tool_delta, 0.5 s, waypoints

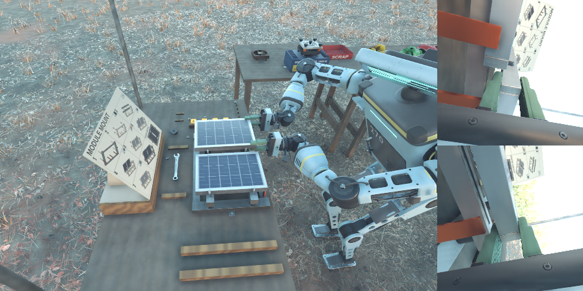R 140 722 952, -100 0 -8, 0 -100 0, 25. L 151 723 767, -100 0 -9, 0 -100 0, 25. Base. Camera 1643, 0 69 73, 100 0 0

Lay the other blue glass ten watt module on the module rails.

R501479497498500500476 L501478497499500500475
